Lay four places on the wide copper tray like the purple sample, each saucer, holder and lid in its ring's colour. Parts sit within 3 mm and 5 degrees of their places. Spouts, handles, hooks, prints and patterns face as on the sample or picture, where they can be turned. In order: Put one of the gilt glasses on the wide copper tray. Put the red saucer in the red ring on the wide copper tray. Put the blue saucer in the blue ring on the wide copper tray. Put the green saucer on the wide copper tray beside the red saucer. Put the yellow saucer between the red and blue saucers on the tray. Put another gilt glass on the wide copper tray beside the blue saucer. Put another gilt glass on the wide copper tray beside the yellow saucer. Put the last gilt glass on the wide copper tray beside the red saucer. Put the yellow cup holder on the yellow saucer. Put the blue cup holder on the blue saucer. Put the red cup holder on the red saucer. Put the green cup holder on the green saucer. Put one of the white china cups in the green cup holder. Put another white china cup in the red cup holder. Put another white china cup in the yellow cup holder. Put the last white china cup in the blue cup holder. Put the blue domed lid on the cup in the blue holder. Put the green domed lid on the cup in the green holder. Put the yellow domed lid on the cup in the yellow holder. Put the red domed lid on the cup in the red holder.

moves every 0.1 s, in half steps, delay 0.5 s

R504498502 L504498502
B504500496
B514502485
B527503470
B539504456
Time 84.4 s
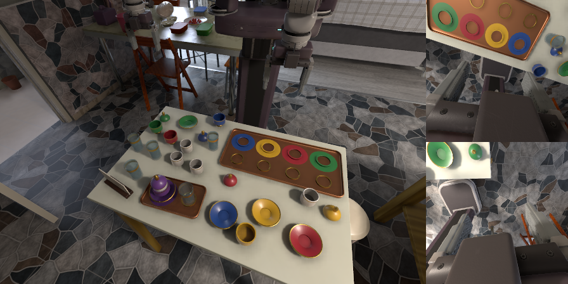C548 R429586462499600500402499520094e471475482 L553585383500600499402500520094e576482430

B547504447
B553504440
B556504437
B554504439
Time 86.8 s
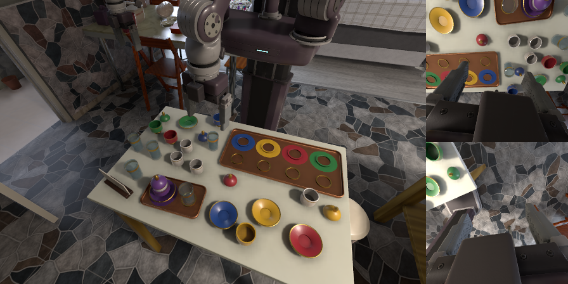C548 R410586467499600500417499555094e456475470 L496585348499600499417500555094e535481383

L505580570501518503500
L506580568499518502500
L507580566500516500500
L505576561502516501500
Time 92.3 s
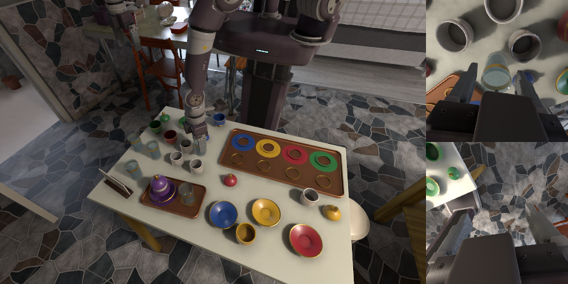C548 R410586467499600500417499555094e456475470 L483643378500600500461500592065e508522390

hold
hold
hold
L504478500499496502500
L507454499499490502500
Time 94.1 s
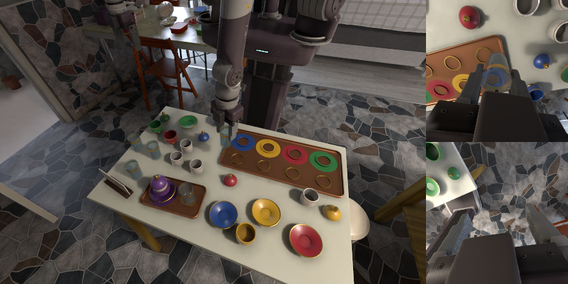C548 R410586466499600500417499555094e456475470 L512621369499600500428499569046e526497380

L601498469500470500500
L600498466500470500500
L599498465501472498500
L599498465501472498500
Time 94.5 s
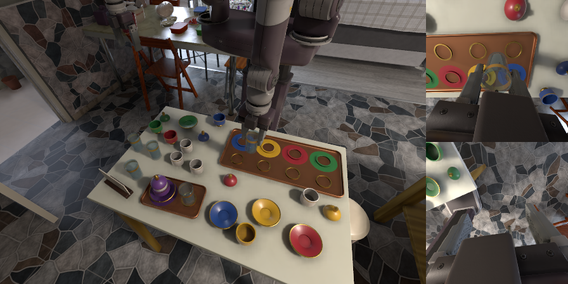C548 R410586466499600500417499555094e456475470 L534621362500600500414500551046e540495369

L599498465500470500500
L600502466500468500500
L599510465500470500500
L591524468500472500500
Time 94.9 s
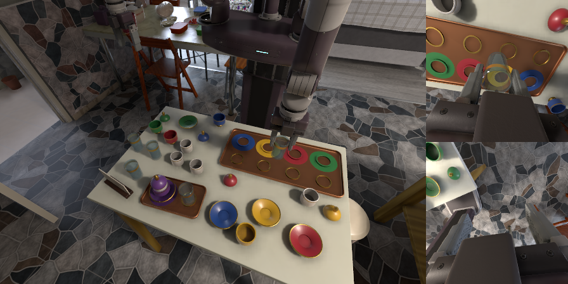C548 R410586467499600500417499555094e456475470 L556622355500600499405500530046e559495362

L582536472500474500500
L554540483498480499500
L529538492498484499500
L513522497
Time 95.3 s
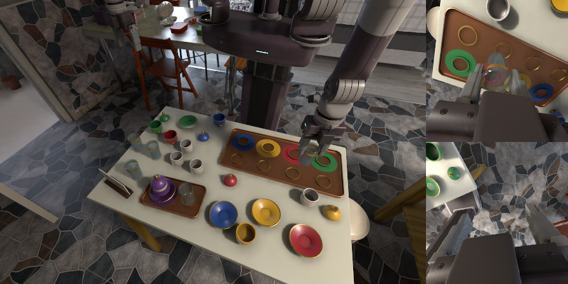C548 R410586466499600500417499555094e456475470 L578622348500600500400500508046e578496358

hold
hold
hold
hold
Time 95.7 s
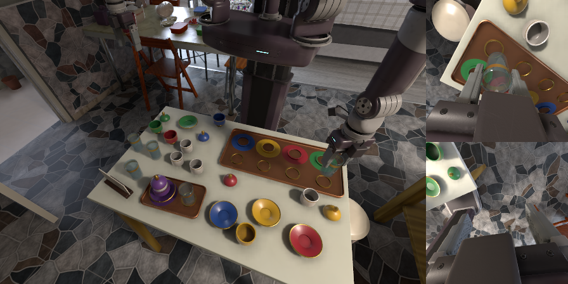C548 R410586466499600500417499555094e456475470 L594629342500600500401500489046e592504355

hold
L502518501
L504536502
L504538500
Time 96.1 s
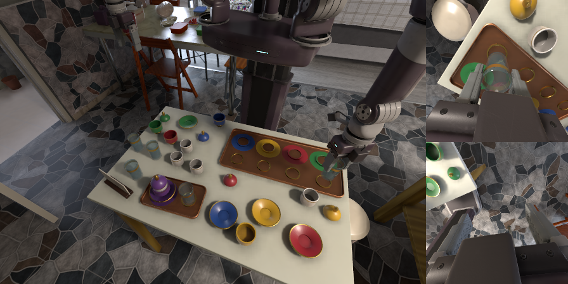C548 R410586466499600500417499555094e456475470 L596632342500600500401500486046e593507354

L502530501
Re500498500 L502520501e498522504
Re500498500 L501512503e498516508
hold
hold
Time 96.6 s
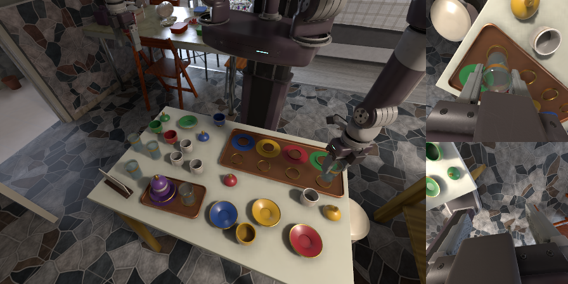C548 R410586466499600500417499555094e456475470 L596636342500600500401500486046e593511352

L500500500
hold
L502498501500500500540
L501498503500500500540
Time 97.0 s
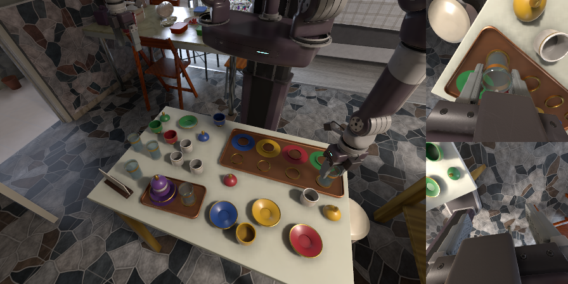C548 R410586466499600500417499555094e456475470 L596642342500600500401500486046e594516352

L501498503500500500531
hold
hold
hold
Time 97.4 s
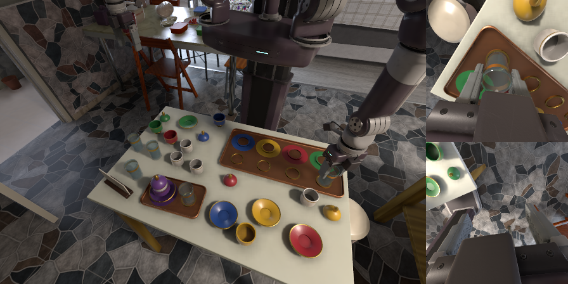C548 R410586466499600500417499555094e456475470 L596642341500600500401500486046e594516352

L500478500
L497456496
L482452473500506500500
L463462445500512500500
L451478424500516500500
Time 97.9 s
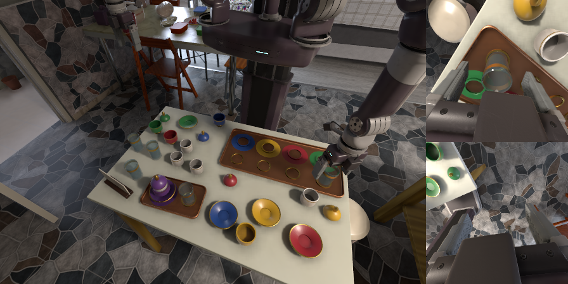C548 R410586466499600500417499555094e456475470 L596642342500600500401500486094e594516352

L445490414500518500500
L444496411499518502500
L444500411499516502500
L444502411499516502500
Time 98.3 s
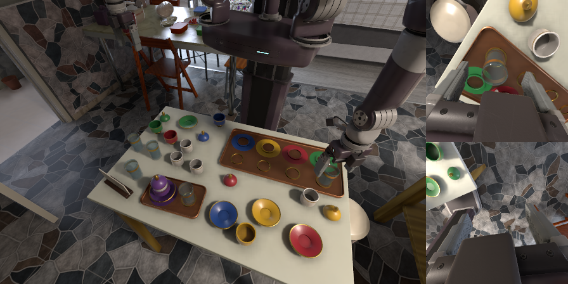C548 R410586466499600500417499555094e456475470 L594635339500600500401500488094e591510353

L445502414499518502500
L446506416499518502500
L449510420497516501500
L461516440497512501500
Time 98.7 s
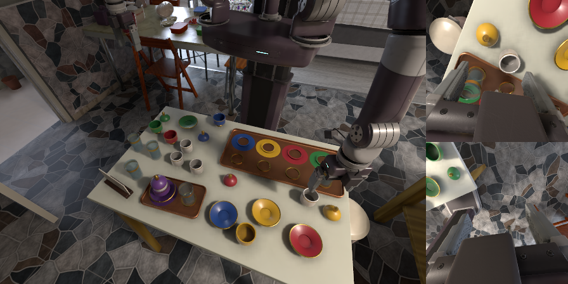C548 R410586466499600500417499555094e456475470 L583632321501600500400501500094e581512350

L477518461497508501500
L491512482
hold
hold
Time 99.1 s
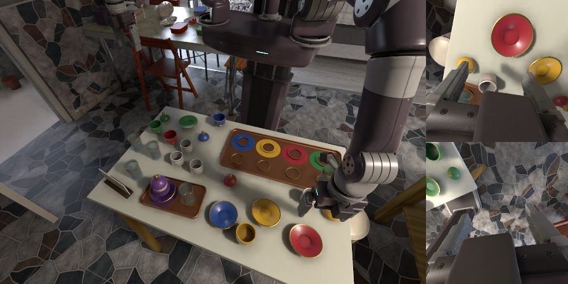C548 R410586466499600500417499555094e456475470 L572632303500600501401500512094e573522345

hold
L503530504
L504560505
L504566505
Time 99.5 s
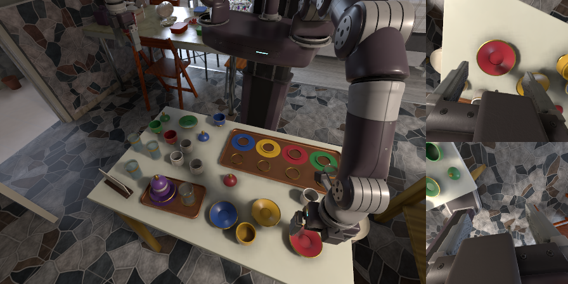C548 R410586466499600500417499555094e456475470 L564636292500600500402500520094e569532343

L504558502500502500500
L502546501
L501530503
L501514503
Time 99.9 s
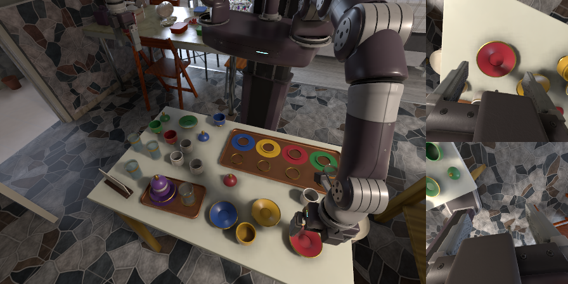C548 R410586467499600500417499555094e456475470 L564638292500600500402500520094e570535343

hold
hold
L502498501500500500486
hold
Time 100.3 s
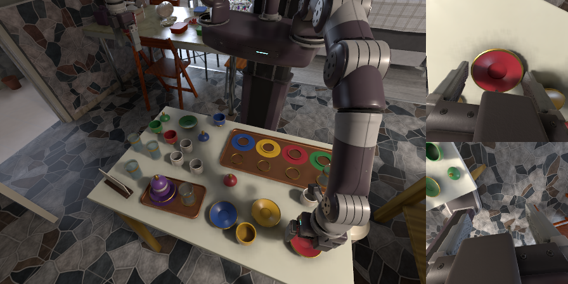C548 R410586466499600500417499555094e456475470 L565652292500600500402500521094e570548344

hold
hold
hold
hold
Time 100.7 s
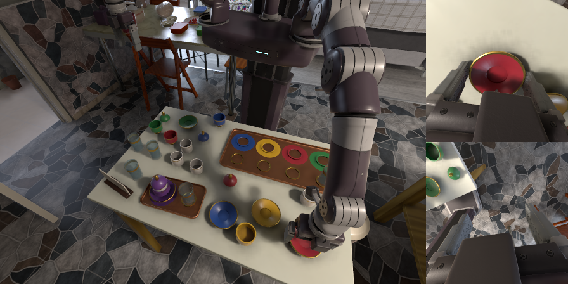C548 R410586466499600500417499555094e456475470 L565654292500600500402500521094e570550344

L501476503
L502454505
L503432520500504500500
L507422539500508500500
L511428562502508501500
L514444582502508501500
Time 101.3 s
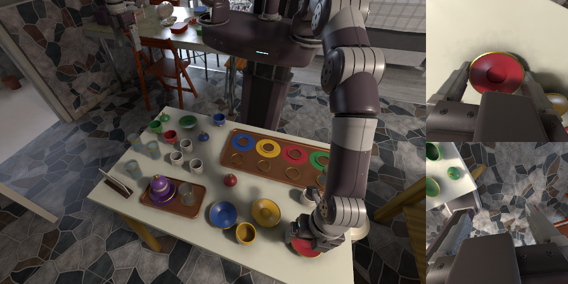C548 R410586466499600500417499555094e456475470 L565653292500600500402500521088e570551344

L516462596502508501500
L518478601503508499500
L519488604503508499500
L519494604503508499500
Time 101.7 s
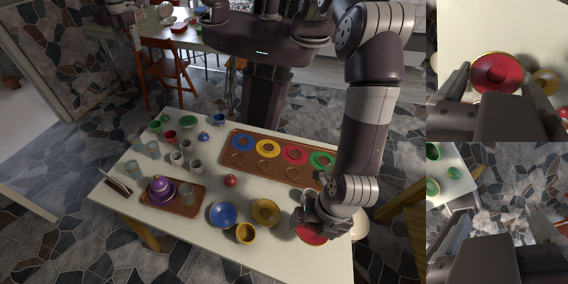C548 R410586466499600500417499555094e456475470 L565639297500600499403500524088e570533344

L519498604503508499500
L521500605502508501500
L519498604502508501500
Re500500500 L519498604500508500500e508488511
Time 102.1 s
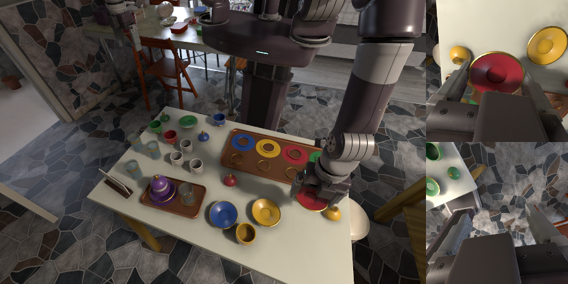C548 R410586466499600500417499555094e456475470 L569632318500600499405500530088e572514349

L519502604500508500500
L518508601502508501500
L516518596503508499500
L515526584501508498500
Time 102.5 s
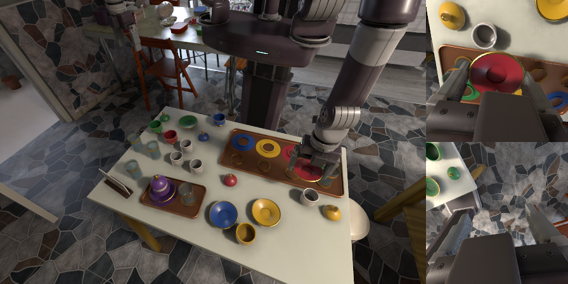C548 R410586466499600500417499555094e456475470 L573632340500600499407500536088e574507354

L511534557500506500500
L507532530
L503520513
hold
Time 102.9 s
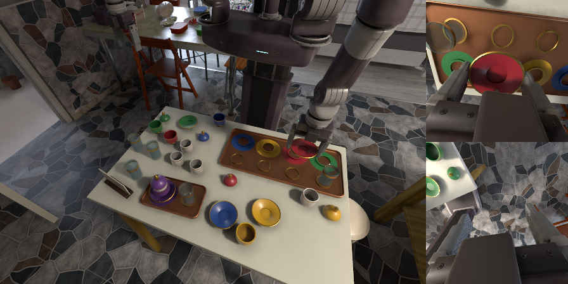C548 R410586466499600500417499555094e456475470 L577633362500600499409500541088e576506357

hold
L502498501
L502502501
L501516498
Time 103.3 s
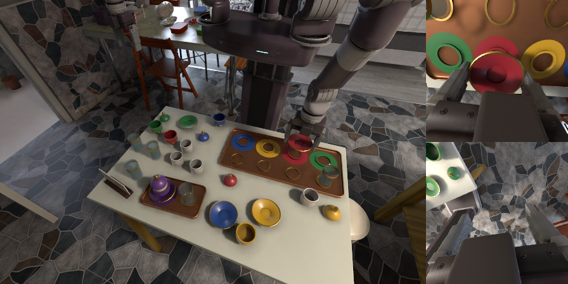C548 R410586466499600500417499555094e456475470 L578641373500600500410500545088e578516356

L501530494
L502534496
L500532500500502500500
L502528501
L502522501
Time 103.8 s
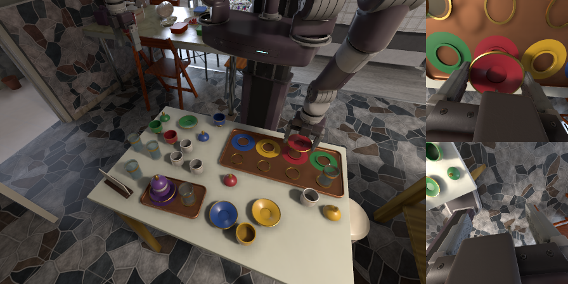C548 R410586466499600500417499555094e456475470 L578641373500600500410500544088e578517355

L502516501
L501512503
L501506503
L502502501
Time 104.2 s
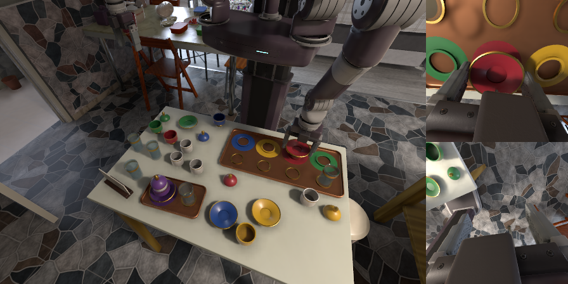C548 R410586466499600500417499555094e456475470 L578649372500600500411500545088e578524354

hold
hold
L500500500500500500510
hold
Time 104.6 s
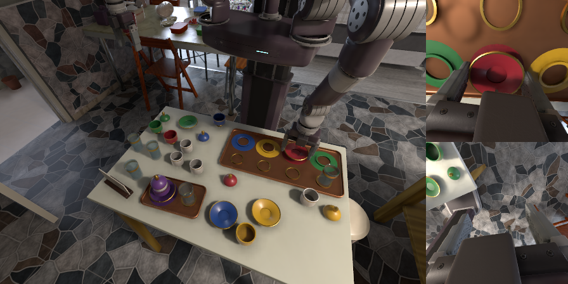C548 R410586466499600500417499555094e456475470 L578653372500600500411500545088e578529353

L502500501
hold
hold
hold
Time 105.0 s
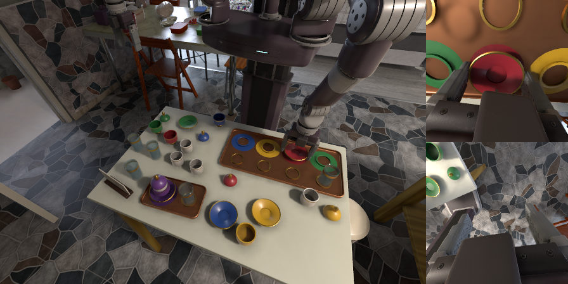C548 R410586466499600500417499555094e456475470 L578653372500600500411500545088e578529353

L500476500500498500500
L496450498
L483432485500496500500
L465426468500492500500
L441440452500490500500
